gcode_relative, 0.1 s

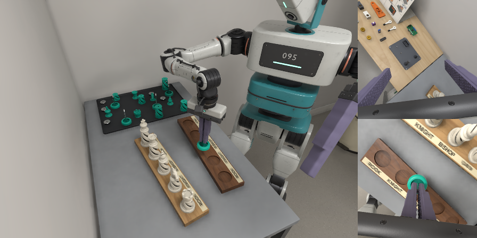R 448 -178 927, -1 0 -100, 1 -100 0, 5. L 701 186 1220, 55 -14 -82, 38 -84 40, 128. Camera 1008 80 1506, -65 -44 -62, -55 84 -1

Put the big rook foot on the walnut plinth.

T1 G91 G1 X7.4 Y21.0 Z-2.8 A0.0 B0.0 C0.0 S0.2
